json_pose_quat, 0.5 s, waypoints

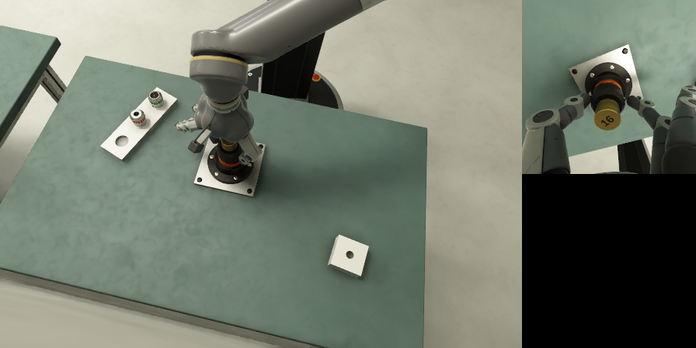R 577 -198 94, 0 1 -100, -58 -82 -1, 63, tips 0 -45 176, 30 120 161, 0 42 178, -30 122 160. Camera 934 -148 765, -40 3 -92, -2 100 5
{"arm": {"position": [0.577, -0.198, 0.094], "rotation": [0.005, -0.953, 0.303, 0.000], "gripper": 0.063, "thumb": [0.000, -0.045, 0.176], "index": [0.030, 0.120, 0.161], "middle": [0.000, 0.042, 0.178], "ring": [-0.030, 0.122, 0.160]}}

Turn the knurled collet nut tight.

{"arm": {"position": [0.578, -0.198, 0.096], "rotation": [0.003, -0.976, -0.216, 0.001], "index": [0.030, 0.125, 0.157], "ring": [-0.030, 0.126, 0.156]}}
